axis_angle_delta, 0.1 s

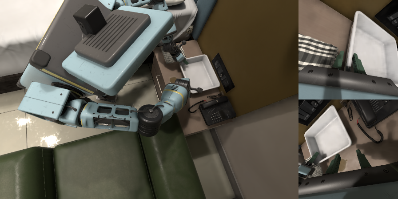R 646 112 126, 37 37 -85, 25 -92 -29, 50. L 615 381 32, 71 11 -69, 45 -82 34, 28. Camera 434 -341 1049, -2 33 -94, 97 23 6

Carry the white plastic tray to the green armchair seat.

right position: 0.0 0.0 0.0
left position: 0.0 0.0 0.0
